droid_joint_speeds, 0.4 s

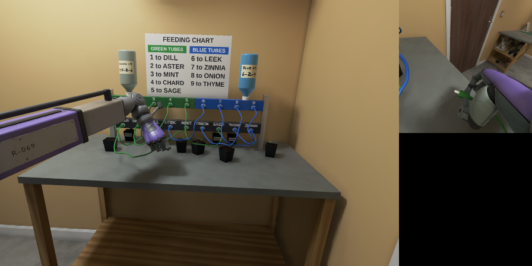R joints -3 96 151 -40 -100 134, 698 -107 90, 39 -20 -90, -61 -79 -9, 0, tips 17 36 104, 20 59 105, 7 32 69, -7 29 64, -17 29 63. Torso joints 570. Base. Camera 27 -548 402, 88 39 -28, 42 -91 3

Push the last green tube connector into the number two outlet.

[-0.27, 0.19, -0.025, -0.19, 0.03, -0.53, 1.00, 0.000, 0.000, 0.000, 0.000, 0.000, 0.000, 0.000, 0.000, 0.000, 0.000, 0.000, 0.000, 0.000, 0.000, 0.000, 0.000, 0.000, 0.000, 0.000]
